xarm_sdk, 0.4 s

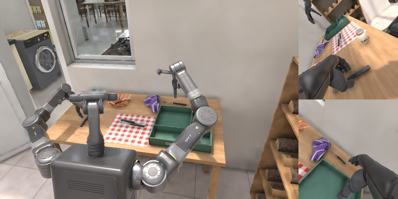R 701 -249 971, 0 0 -100, 100 0 0, 96, tips 15 -12 123, 21 106 124, 4 106 125, -13 107 122, -28 104 102. L 611 357 793, 0 0 -100, -3 100 0, 30, tips 15 -24 124, 21 -69 126, 4 -69 126, -13 -70 121, -27 -72 109. Base. Camera -382 -347 1605, 82 21 -53, 20 -98 -6
right.set_servo_cartesian([701.1, -248.8, 971.2, -180.0, 0.1, 89.9])
right.set_gripper_position(850)
right.move_thumb(15.0, -12.1, 123.1)
right.move_index(21.1, 105.7, 124.2)
right.move_middle(4.0, 106.4, 125.3)
right.move_ring(-12.5, 106.8, 121.6)
right.move_little(-28.1, 104.4, 102.2)
left.set_servo_cartesian([611.3, 356.5, 792.6, -179.9, -0.1, -178.4])
left.set_gripper_position(264)
left.move_thumb(15.1, -24.4, 124.5)
left.move_index(20.9, -69.0, 125.6)
left.move_middle(3.8, -69.5, 125.7)
left.move_ring(-12.8, -69.9, 121.1)
left.move_little(-27.3, -71.6, 109.4)
base.move(0.0, 0.0, 0.0)

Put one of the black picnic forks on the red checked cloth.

right.move_thumb(14.9, -12.0, 123.1)
right.move_index(21.1, 105.6, 124.2)
right.move_middle(3.9, 106.3, 125.3)
right.move_ring(-12.6, 106.7, 121.6)
right.move_little(-28.2, 104.3, 102.2)
left.set_servo_cartesian([609.8, 357.0, 776.8, -179.9, -0.1, -178.4])
left.set_gripper_position(225)
left.move_thumb(15.1, -27.4, 123.9)
left.move_index(21.0, -67.0, 125.0)
left.move_middle(3.8, -68.0, 125.2)
left.move_ring(-12.8, -67.9, 121.1)
left.move_little(-27.3, -69.6, 109.4)
